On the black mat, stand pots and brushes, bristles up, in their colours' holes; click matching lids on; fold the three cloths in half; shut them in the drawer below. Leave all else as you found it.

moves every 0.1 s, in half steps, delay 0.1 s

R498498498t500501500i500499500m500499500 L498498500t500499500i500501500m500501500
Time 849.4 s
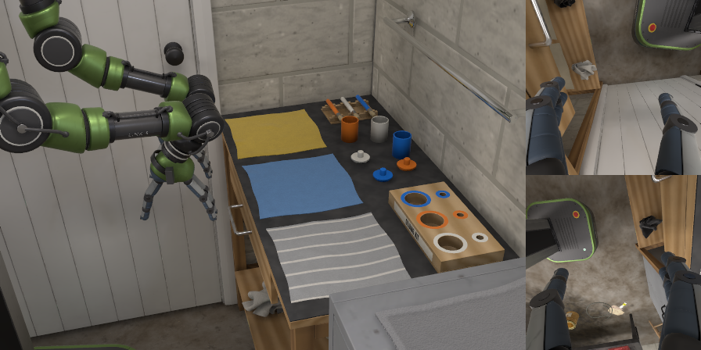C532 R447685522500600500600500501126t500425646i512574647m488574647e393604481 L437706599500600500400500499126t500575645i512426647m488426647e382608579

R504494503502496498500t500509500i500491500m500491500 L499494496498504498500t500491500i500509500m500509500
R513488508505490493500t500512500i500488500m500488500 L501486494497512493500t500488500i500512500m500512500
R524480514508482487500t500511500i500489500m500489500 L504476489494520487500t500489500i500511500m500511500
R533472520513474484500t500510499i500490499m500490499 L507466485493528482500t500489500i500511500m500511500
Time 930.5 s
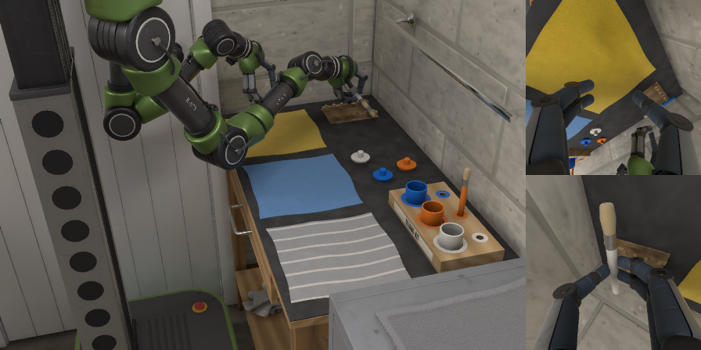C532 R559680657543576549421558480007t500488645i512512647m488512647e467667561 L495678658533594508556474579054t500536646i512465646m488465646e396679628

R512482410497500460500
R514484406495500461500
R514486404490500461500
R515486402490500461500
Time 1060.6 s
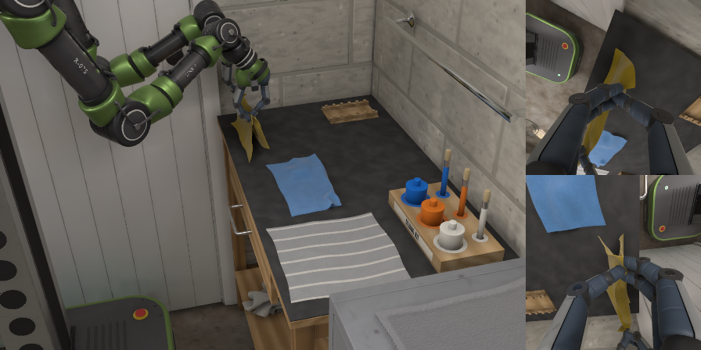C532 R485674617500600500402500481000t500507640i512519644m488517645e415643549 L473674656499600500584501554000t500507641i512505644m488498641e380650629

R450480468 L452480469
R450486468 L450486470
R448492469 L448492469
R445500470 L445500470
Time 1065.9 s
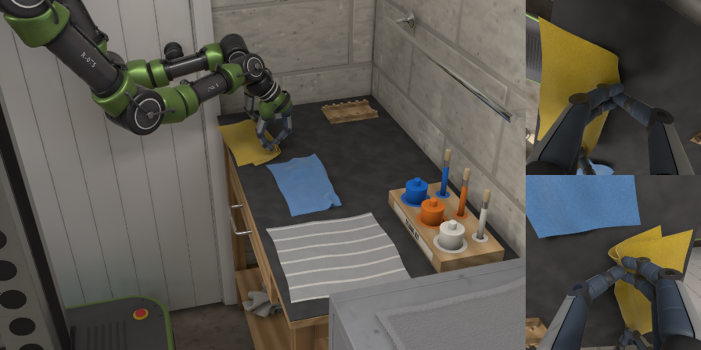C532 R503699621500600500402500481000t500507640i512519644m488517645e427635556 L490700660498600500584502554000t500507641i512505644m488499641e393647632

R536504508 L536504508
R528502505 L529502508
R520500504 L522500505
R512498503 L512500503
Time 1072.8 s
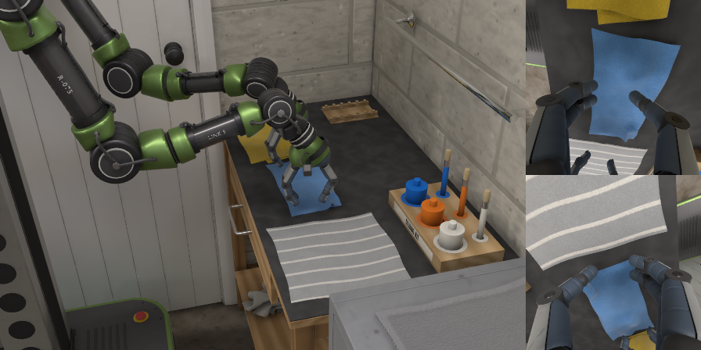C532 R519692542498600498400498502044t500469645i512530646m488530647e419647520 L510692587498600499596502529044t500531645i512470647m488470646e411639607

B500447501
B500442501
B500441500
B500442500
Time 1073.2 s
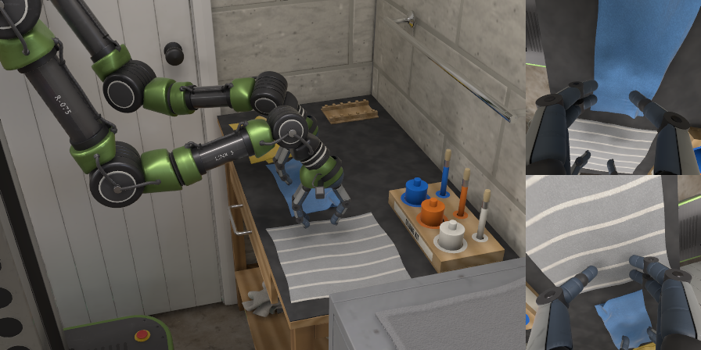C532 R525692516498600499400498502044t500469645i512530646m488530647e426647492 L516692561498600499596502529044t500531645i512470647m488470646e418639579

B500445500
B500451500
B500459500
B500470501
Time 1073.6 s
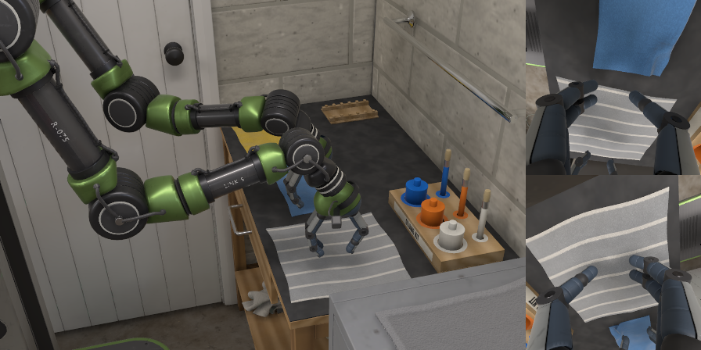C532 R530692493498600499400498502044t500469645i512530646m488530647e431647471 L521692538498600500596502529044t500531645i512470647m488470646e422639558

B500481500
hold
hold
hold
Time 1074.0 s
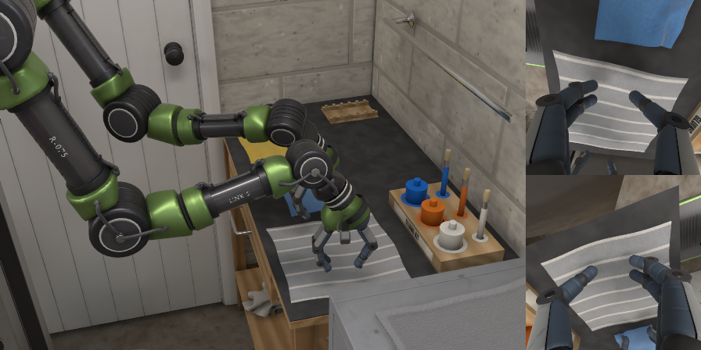C532 R532692487498600499400498502044t500469645i512530646m488530647e432647466 L523692532498600499596502529044t500531645i512470647m488470646e423639553

hold
hold
hold
hold
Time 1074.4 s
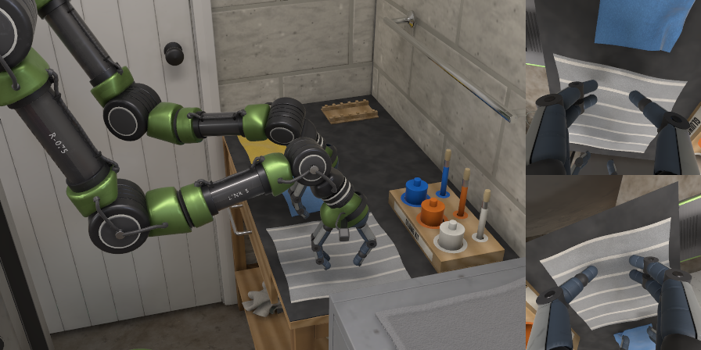C532 R532692487498600499400498502044t500469645i512530646m488530647e432647467 L522692533498600499596502529044t500531645i512470647m488470646e424639553

hold
hold
R497504501 L497504501
R497512497 L496512498
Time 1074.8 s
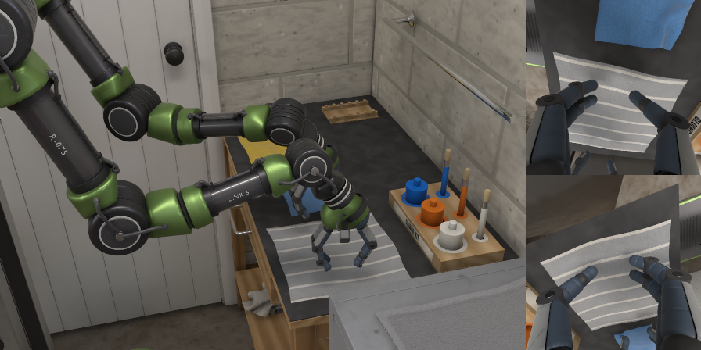C532 R532692487498600499400498502044t500469645i512530646m488530647e432647466 L522692532498600499596502529044t500531645i512470647m488470646e424639553

R496522494 L495524496
R495530491 L495530496
R495532491 L495534496
R495532491501500498500 L494534498
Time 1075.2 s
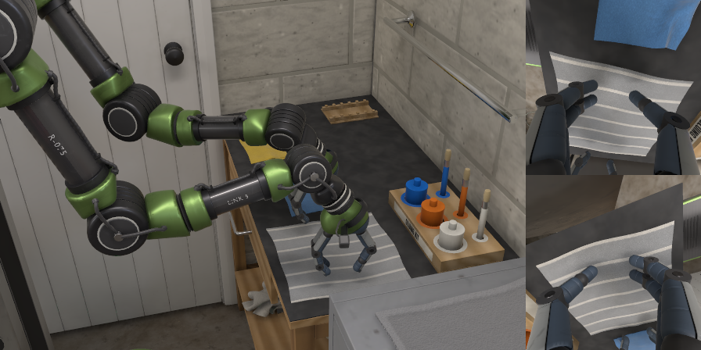C532 R531696486498600499400498502044t500469645i512530646m488530647e431647466 L522696532498600499596502529044t500531645i512470647m488470646e423639553

R496526494 L496526498
R495518496 L496518498
L498510499
R496504498 L497506501
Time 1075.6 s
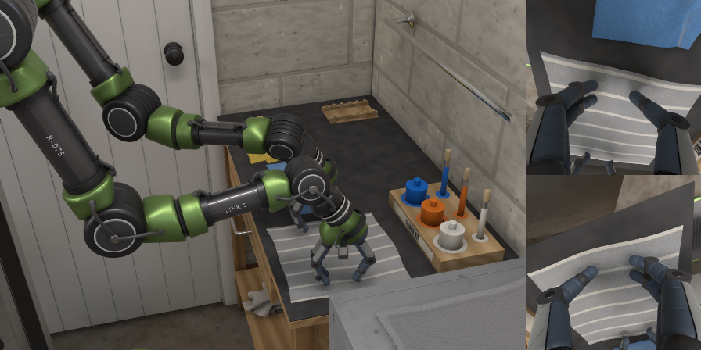C532 R531701485498600499400498502044t500469645i512530646m488530647e430648465 L522701531498600499596502529044t500531645i512470647m488470646e423639552

R497502501
L497500501
hold
hold
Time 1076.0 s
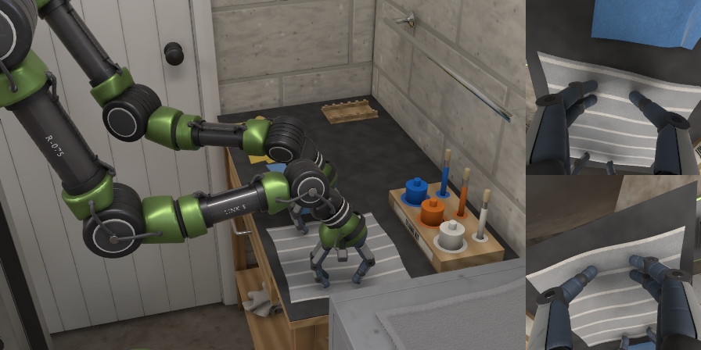C532 R531701485499600499400499502044t500469645i512530646m488530647e430648465 L522702531498600499596502529044t500531645i512470647m488470646e423639552

R498498499
R498500499 L498500499
R499504497 L498504499
R498506499 L498506499
R498506499 L498506499
R498506499 L498506499
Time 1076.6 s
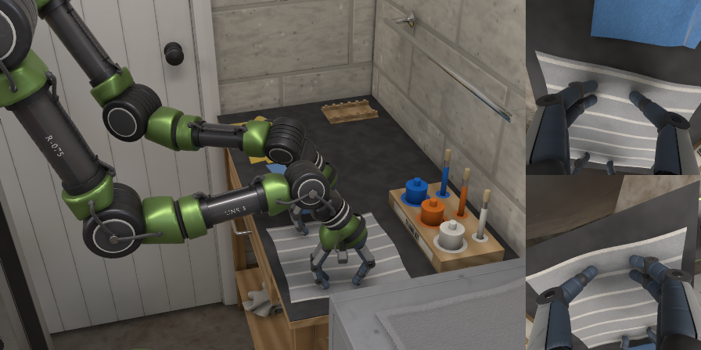C532 R531703485498600499400498502044t500469645i512530646m488530647e430648465 L522703531498600499596502529044t500531645i512470647m488470646e423639552

R498506499 L497506501
R497506501 L497506501500502500500
R497508501 L497506501
hold
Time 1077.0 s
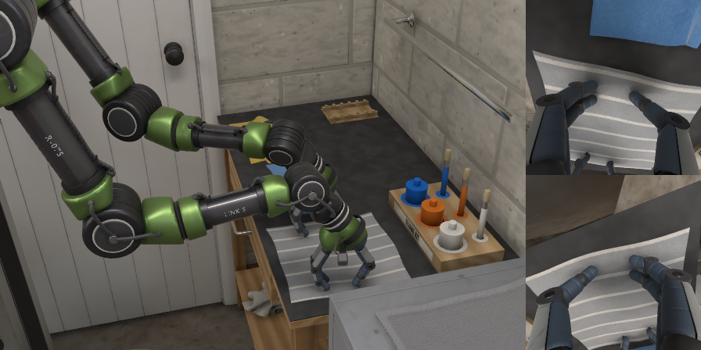C532 R531703484499600499400499502044t500469645i512530646m488530646e430648465 L522703531499600499596501529044t500531645i512470647m488470646e424639552

hold
Rt500500501i500500501
R497506501
Rt500499501
R497506501
hold
Lt500501501
Rt500505500i500495500m500495500 Lt500496500i500505500m500504500
hold
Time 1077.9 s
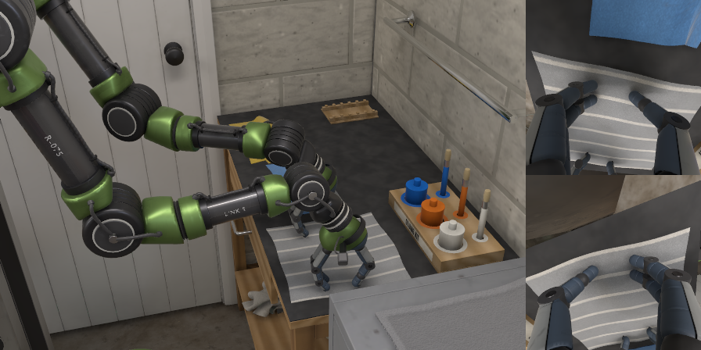C532 R531703484499600499400499502043t500470646i512530647m488530646e430648465 L522703531499600500596501529044t500531645i512470647m488470646e424639552

R497506501501500503500 Lt500495500i500505500m500504500
Rt500506500i500499500m500495500 Li500505500m500504500
R496504500m500495500 L496506500t500501500i500505500m500504500
Rt500506500m500495500 Li500505500m500504500
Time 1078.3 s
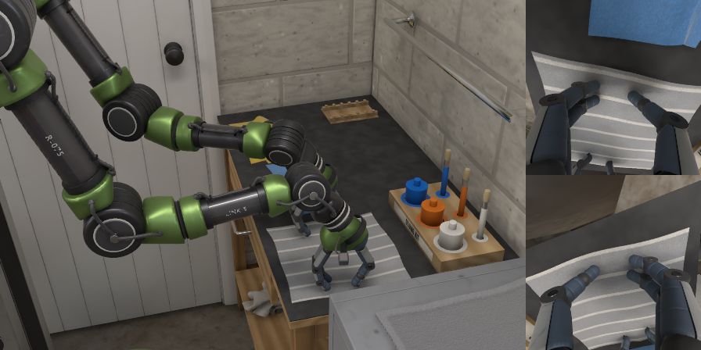C532 R532703484499600500400499502037t500473646i512530647m488525646e430647465 L522703531499600500596501529037t500529646i512474647m488475646e424639552

Rt500506499m500495500 Lt500501500i500506500m500504501
R493506501t500507499m500495500 Lm500504500
Rm500495500 Li500506499m500504500
R496506500t500505500m500495500 L497504501i500501499m500505500
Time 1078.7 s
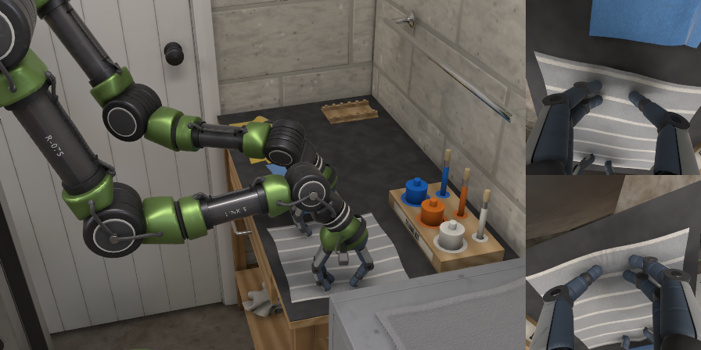C532 R531703484499600500400499502030t500477646i512529647m488519647e430648465 L522703531499600500596501529036t500531645i512476647m488479647e424639552

Rt500505500m500495500 Lm500505500
R496508500t500505500m500495500 Lm500505500
Rt500506500m500495500 Lm500505500
R493506501t500506500m500495500 L497506501m500505500
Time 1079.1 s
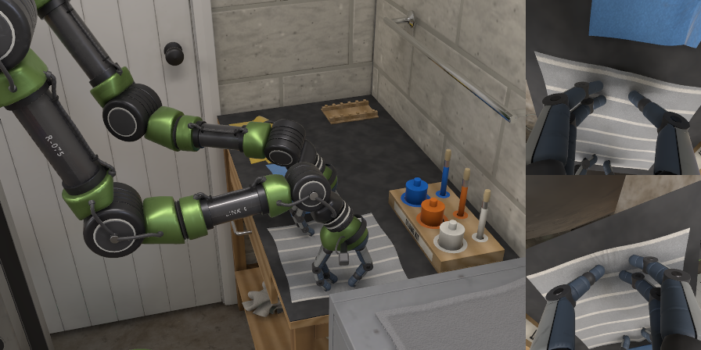C532 R532703484499600500400499502025t500479646i512530647m488514647e430647465 L522703531499600500596501529032t500530645i512478646m488484647e424639552

Rt500507500m500495500 Lm500505500
Rt500508499m500495500 Lm500505500
R494508500t500508499m500495500 Lm500506499
Rt500508499m500495500 L497504501t500496499i500503499m500504498
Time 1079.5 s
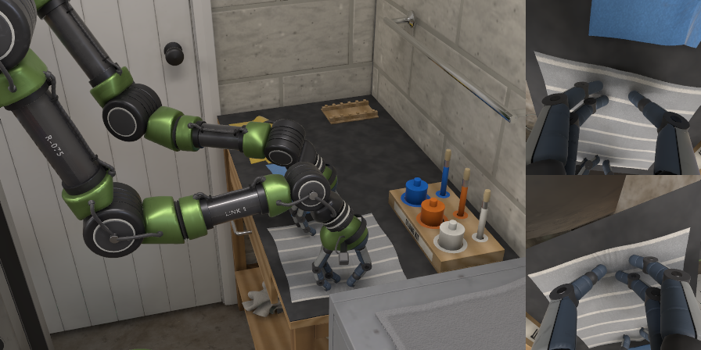C532 R532703485499600500400499502018t500483647i512530647m488508647e430648465 L522703531499600499596501529031t500530645i512477646m488487647e424639552

Rt500508499m500495500 Lt500484496i500511497m500512495
Rt500508499m500495500 Lt500474491i500519494m500518491
Rt500508499m500495500 L496504500t500472489i500520493m500519491
Rt500508499 Lt500505503i500496503m500495504
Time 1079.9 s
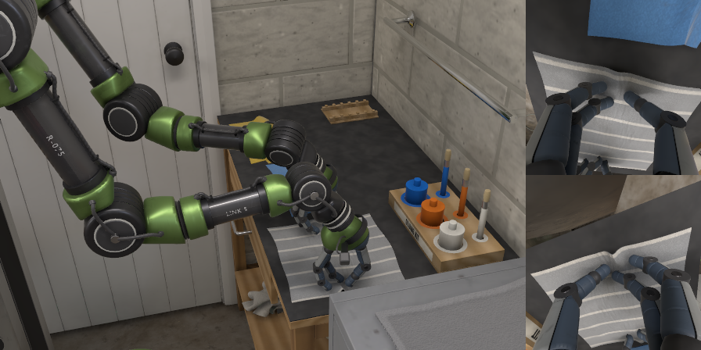C532 R532703485499600500400499502011t500488647i512530647m488503647e430648465 L522704531498600499596502529000t500513640i512490643m488501641e424639552

Rt500508499 Lt500508507i500495505m500494506
R491508501t500508499 Lt500507506i500494505m500495505
Rt500506498 Li500500502m500500502
Rt500513493i500490498m500491495 Lt500499501i500502501m500503501
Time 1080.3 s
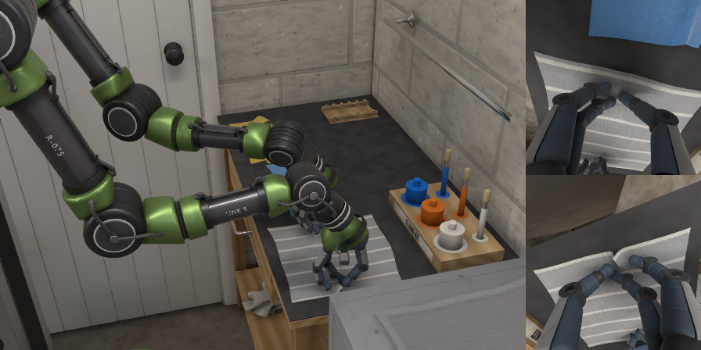C532 R532703484499600500400499502007t500492647i512530647m488501648e430647465 L522704531498600499596502529004t500515644i512489645m488497646e424639552

Rt500523486i500482495m500483490 Lt500498501i500503501
R493506501t500528481i500477492m500478486 Li500504500
R496502500t500526483i500483494 Lt500496501i500505500
Rt500519487m500480488 Lt500495500i500505500
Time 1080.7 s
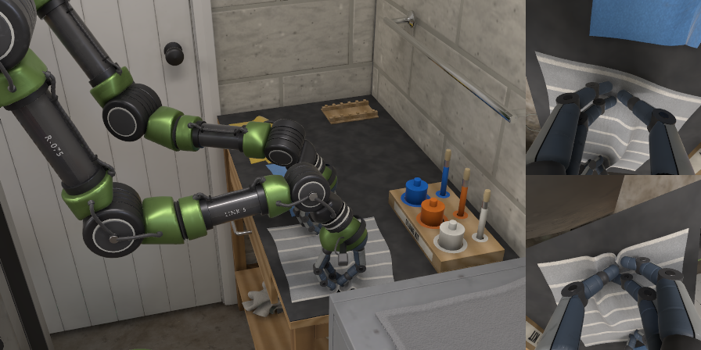C532 R531703485498600500400498502000t500502641i512515643m488499645e430648465 L522703531499600499596502529002t500514645i512491647m488499647e424639552

R500502500i500490497m500480489 Lt500495500i500505500
Lt500501500i500505500
Lt500497499i500502499m500502499
Lt500486494i500509495m500510495
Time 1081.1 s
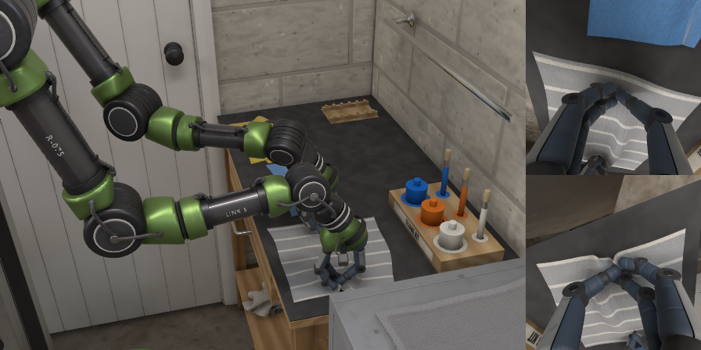C532 R531703485498600500400498502000t500502641i512515643m488499645e430648465 L522703531499600499596501529000t500512646i512496647m488500647e424639552

Lt500476487i500516490m500517490
Lt500473484i500518489m500520488
Lt500477486i500516491
Lm500518489
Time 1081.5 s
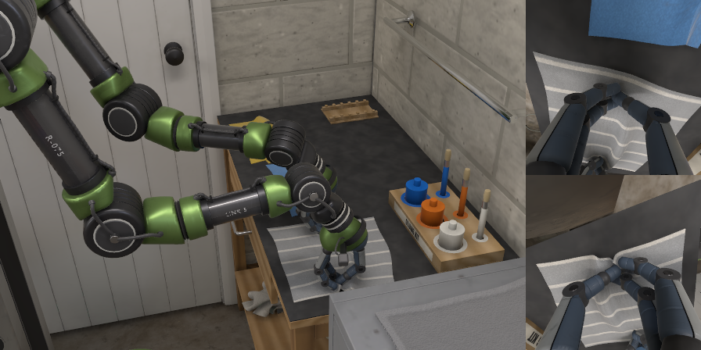C532 R531703485498600500400498502000t500502642i512515643m488499645e430648465 L522704531498600499596502529000t500504642i512501643m488503645e424639552

Lt500480488
R500498500
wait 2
R497500501 L497498501
hold
Lt500481488i500513492m500516490
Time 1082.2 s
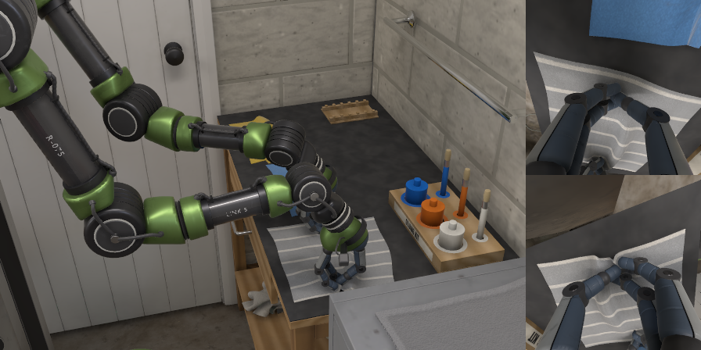C532 R531703484498600500400498502000t500502642i512515643m488498645e430648465 L522704531498600499596502529000t500504642i512502644m488504645e424639552

L500492500t500493495i500501497m500502496
L500486500t500515502i500480503m500479502
L500482500t500525503i500473503m500465502
L498484499500498500500t500524504i500468504
L498490499500496500500t500520502i500478501m500477501
